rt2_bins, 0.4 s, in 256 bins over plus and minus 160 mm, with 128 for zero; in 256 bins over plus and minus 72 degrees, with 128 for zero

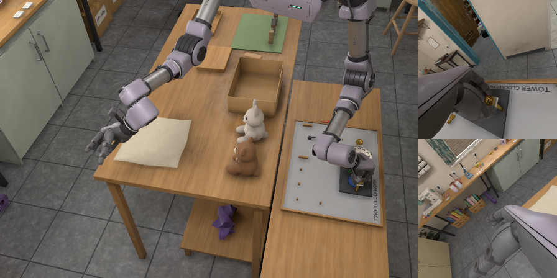R 774 -275 354, 87 -8 -49, -31 -86 -40, 96, tips 15 -12 123, 26 105 124, 5 106 125, -16 106 122, -40 102 103. L 229 436 92, -3 2 -100, 87 -50 -4, 21, tips 15 -28 125, 22 -65 126, 5 -64 126, -11 -40 66, -27 -38 59. Base. Camera 1211 526 1305, -53 -41 -74, -56 83 -6

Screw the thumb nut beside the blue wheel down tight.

0 128 128 128 128 128 128 0 128 128 128 128 128 128 128 128 128 128 128 128 128 128 128 128 128 128 128 128 108 245 130 115 124 128 134 126 128 133 126 128 128 124 128 128 126 128 128 128
